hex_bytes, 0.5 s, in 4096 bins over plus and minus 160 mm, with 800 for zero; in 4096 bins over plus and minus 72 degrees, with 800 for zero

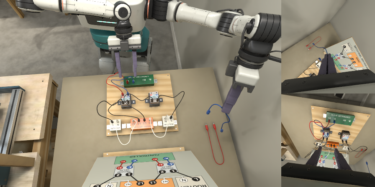R -72 693 403, 3 85 -53, 100 1 6, 54. L 266 554 190, -7 89 -45, -40 -44 -81, 2. Base. Camera 930, -2 91 40, 100 2 0

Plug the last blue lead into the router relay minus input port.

8148C881E7F77F17F97371EF8243C285266C86FF82800800800
